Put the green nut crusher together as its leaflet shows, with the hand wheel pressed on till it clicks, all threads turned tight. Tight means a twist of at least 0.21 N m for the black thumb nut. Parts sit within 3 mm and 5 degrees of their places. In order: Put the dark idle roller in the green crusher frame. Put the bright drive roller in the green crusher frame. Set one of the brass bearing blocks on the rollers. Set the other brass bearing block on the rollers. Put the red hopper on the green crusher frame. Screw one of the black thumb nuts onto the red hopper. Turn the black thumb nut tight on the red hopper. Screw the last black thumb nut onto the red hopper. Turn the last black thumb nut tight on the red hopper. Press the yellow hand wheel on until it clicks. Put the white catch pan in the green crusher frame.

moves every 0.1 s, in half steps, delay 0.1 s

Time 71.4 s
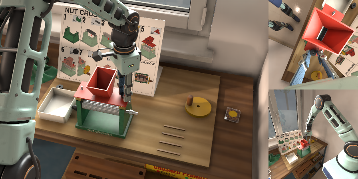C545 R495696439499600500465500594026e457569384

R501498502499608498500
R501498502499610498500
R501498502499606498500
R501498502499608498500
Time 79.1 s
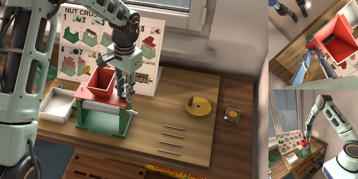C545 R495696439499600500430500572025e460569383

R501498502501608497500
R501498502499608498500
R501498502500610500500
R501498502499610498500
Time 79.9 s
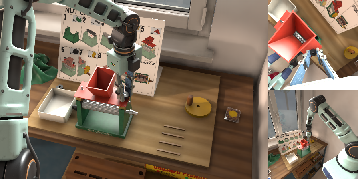C545 R495697439499600500583501556025e444575389

R501498502499608498500
R501498502499608498500
R501496502500608500500
R502496503500600500500
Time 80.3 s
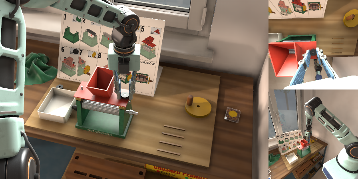C545 R495697439499600500599500487025e439579391

R502496503500568500500
R502496503499528498510e485512506
R501496502499508498509
hold
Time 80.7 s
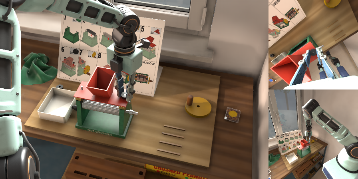C545 R495697439499600500581500441026e435582393

hold
R499504498500492500500
R500502500500454500500
R502500499500414500500
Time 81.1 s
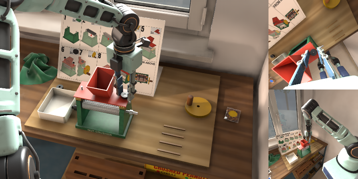C545 R495696440500600500581500442034e434582393

R500500500501396502500
R499500498500394500500
R500500500500394500500
R500500500500394500500
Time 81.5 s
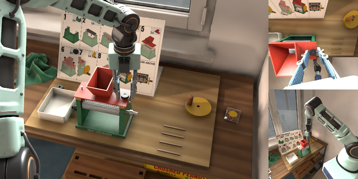C545 R495696439500600500600500510034e440577391

R500500500501394502500
R499500498501392502500e530484487
R502500499500396500500
R500500500500394500500
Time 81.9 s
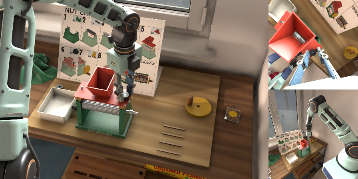C545 R495696439500600500562500578034e447573388

R500498500500394500500
R500500500500394500500
R500500500501394502500
R500500500501394502500
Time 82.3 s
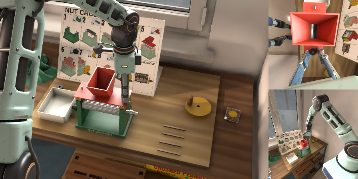C545 R495696439500600500486500599034e454570385

R500500500500394500500
R500500500500394500500
R500500500500394500500
R502500499500394500500
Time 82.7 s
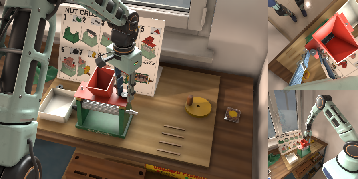C545 R495696439500600500419500558034e462569382

R499500498500396500500
R500500500501394502500
R500500500499394503500
R500500500500394500500e527502491
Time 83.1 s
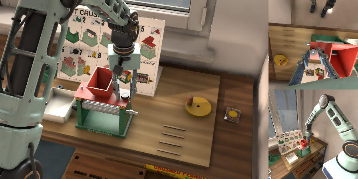C545 R495696439500600500402500482034e469568379

R500500500500396500500
R499500498500392500500
R502500499500392500500
R500500500500394500500
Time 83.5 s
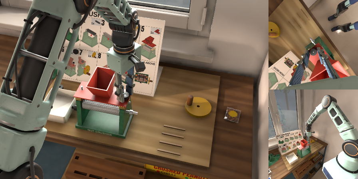C545 R495696439500600500454500411034e478568375

R498500501501394502500
R500502500501396502500
R502502499500394500500
R500500500500402500500
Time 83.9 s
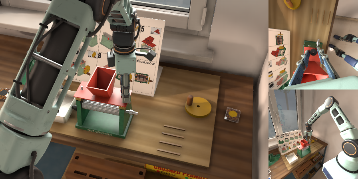C545 R495696439500600500523500403034e484570373

R500500500500438500500
hold
hold
R500500500500500500482
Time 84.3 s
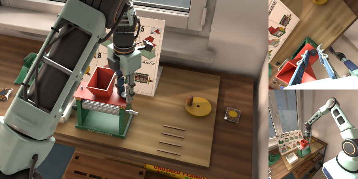C545 R495696439500600500565500424034e488571371

hold
hold
hold
hold
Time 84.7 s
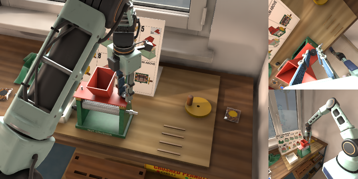C545 R495696440500600500565500424027e488571371

hold
hold
hold
R500500500500544500500
R500500500500588500500
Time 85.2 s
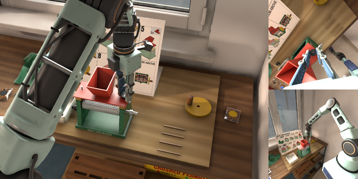C545 R495696440500600500562500422026e487571372

R500500500500604500500
R500500500500604500500e461490516
R500500500500604500500
R500500500499602498500
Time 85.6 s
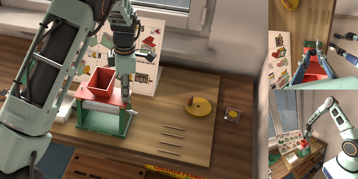C545 R495696439499600500499500400026e481569374

R500500500499604498500
R501500502499604498500
R501498502500604500500
R501498502500602500500
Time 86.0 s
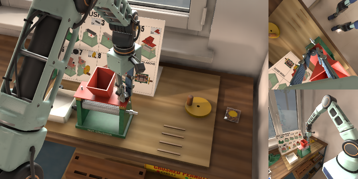C545 R495697439500600500422500438026e472568377

R501498502500602500500
R501498502500604500500
R501498502500604500500
R502498503499604498500
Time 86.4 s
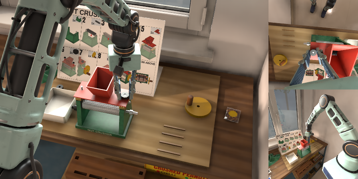C545 R495697439500600500400500501026e467568379

R502498503499604498500
R502498503500602500500
R502498503500604500500
R502498503499604498500e460510515
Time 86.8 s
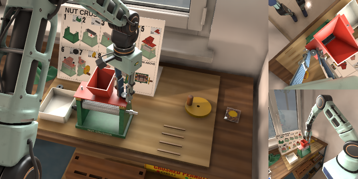C545 R494697439499600500430500571026e461569382

R502498503499604498500
R504498502499602498500
R504498502499604498500
R503498501499604498500
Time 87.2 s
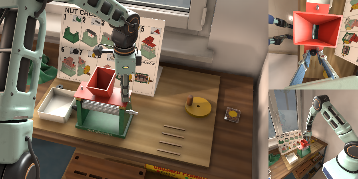C545 R494697439499600500501500600026e453571385

R503498501499604498500
R503498501499602498500
R503498501499602498500
R503498501499602498500e461522516
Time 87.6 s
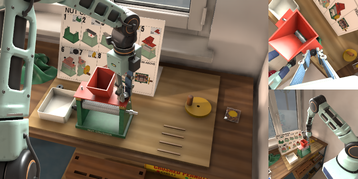C545 R494697439499600500572500570026e447574388

R503498501499604498500
R501496502497600499500
R501496502500586500500
R501496502500570500500
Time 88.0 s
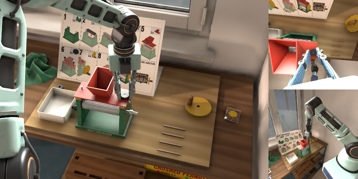C545 R495697439500600500600500500026e439578391

R501496502500556500500
R501496502500546500500
R501496502500536500500
R501496502500526500500
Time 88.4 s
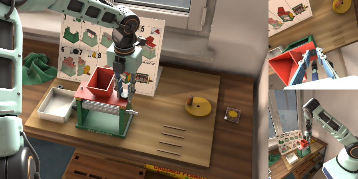C545 R495697439499600500590500457026e436581393

R501496502500516500500
hold
hold
R501496502502502499510
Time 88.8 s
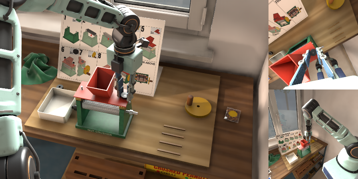C545 R495697439499600500585500447026e435582393

R501496502502502499508
hold
hold
hold
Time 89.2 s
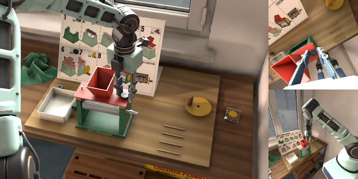C545 R495696440500600501584500446034e435581393

hold
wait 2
R500472500500490500500
R500444500500480500500
R500426504500462500500
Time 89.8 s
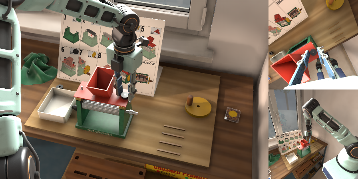C545 R495694440500600500586500449034e435580392

R496422509498444501500e505464474
R487424517498436501500e503468475
R475432524500434500500e503472477
R462444534500434500500
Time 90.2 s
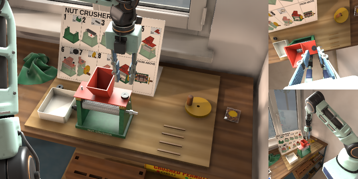C545 R494678442499600500599501483034e436572386

R452460540498436501500
R442480547498434501500
R437498547501436502500
R432510545501436502500
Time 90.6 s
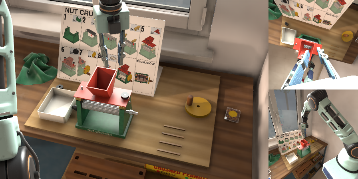C545 R484669450500600499594501533034e435569383

R435518543501436502500
R435526543501436502500
R439530541501436502510
R437534540501436502500
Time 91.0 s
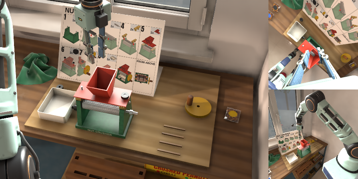C545 R469672460499600499567501574034e434573386

R442536539503436501500
R439540539503436501500
R441544538501436502500
R443546537501436502500
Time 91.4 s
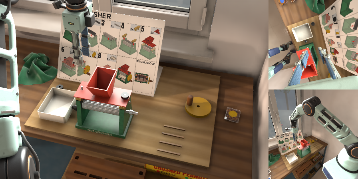C545 R456680469499600499524501597044e432579391

R445548533501434502500e488542523
R447550532503436501500
R446556530503436501500
R451558527503436501500
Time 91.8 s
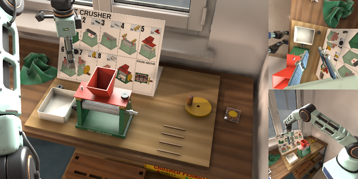C545 R444691476499600498475501597044e430589396

R453562526501434502500
R456564524501436502500
R461566521503438501500
R465568519503436501500
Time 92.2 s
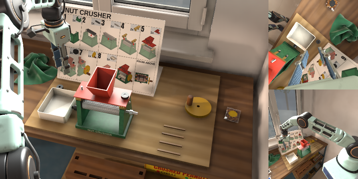C545 R433704482499600498432501573044e430601401

R468570517501436502500
R477564512501446502500
R485550506503458501500
R493526504503476501500
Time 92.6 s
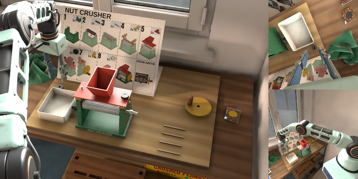C545 R426719485500600498407500536044e430615405

R498508501
hold
hold
R501524502
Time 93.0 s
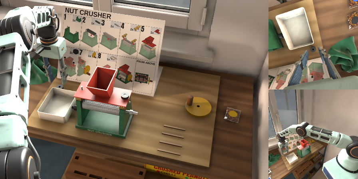C545 R426722486499600499403500526044e430617405

R503548505502502499500
R503552505
R501540502
R500522500502500499500
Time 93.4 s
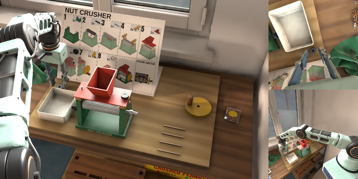C545 R426730486500600500404500526044e431624406

hold
hold
R500500500500500500471
hold
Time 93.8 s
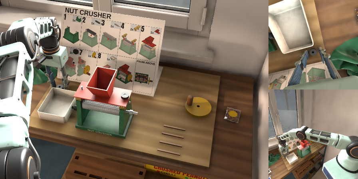C545 R426733486500600501404500526044e430626406

hold
hold
hold
hold
